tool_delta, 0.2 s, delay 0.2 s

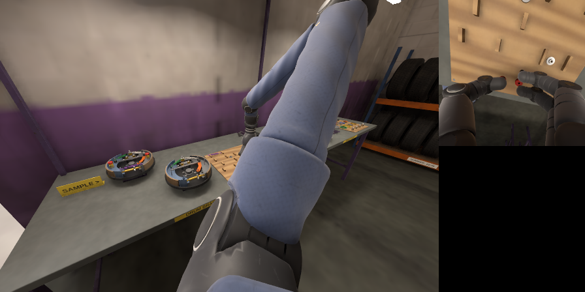R 180 496 802, 0 100 -1, 75 1 66, 19, tips 0 -21 159, 15 20 160, -15 20 160. Base. Head -76 27. Camera 577, 0 46 89, 100 0 0

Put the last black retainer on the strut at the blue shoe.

R483531534499500499501i500500501m500500500
